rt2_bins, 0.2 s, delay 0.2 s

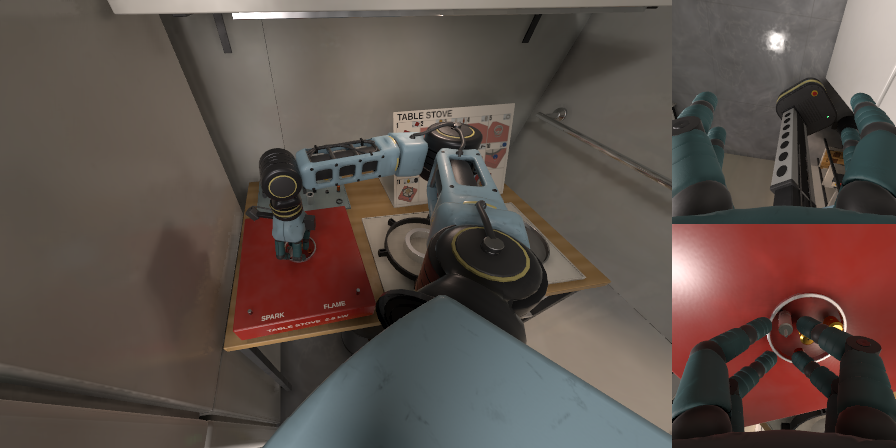R 385 -248 949, 2 -1 -100, 51 -86 2, 20, tips 18 -18 131, 19 19 131, -19 15 131, -19 -15 131. L 156 459 1133, -5 7 -100, 83 -55 -8, 112, tips 19 66 131, 19 -66 131, -19 -66 131, -19 66 131. Base. Head -50 47. Camera 102 -60 1396, 44 -52 -74, -76 -64 0

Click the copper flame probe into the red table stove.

0 129 127 140 128 128 128 212 128 128 128 128 128 128 128 128 128 128 128 128 128 128 128 128 128 128 0 128 128 128 128 128 128 128 128 128 128 128 128 128 128 128 128 128
